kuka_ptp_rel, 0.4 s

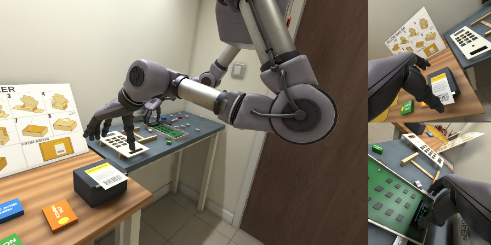R joints 23 9 61 46 -80 -88, 503 -252 44, 1 0 -100, 22 98 0, 72, tips 15 3 124, 24 90 125, 5 91 126, -11 41 62, -27 38 58. L joints -42 14 139 3 -60 12, 260 300 188, 0 0 -100, -100 0 0, 96, tips 15 12 123, 26 -105 124, 5 -106 125, -16 -106 122, -40 -102 103. Torso joints 698. Base. Camera -111 688 443, 38 -87 -32, -89 -43 13

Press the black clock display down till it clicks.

R: PTP_REL {A1 1.05, A2 -2.27, A3 -1.59, A4 -2.12, A5 0.80, A6 0.59}
R: GRIP(72.5)
R: SET_ring({ring_x 0.2, ring_y -1.1, ring_z 1.3})
L: PTP_REL {A1 -0.02, A2 -0.20, A3 0.01, A4 -0.02, A5 -0.02, A6 -0.17}
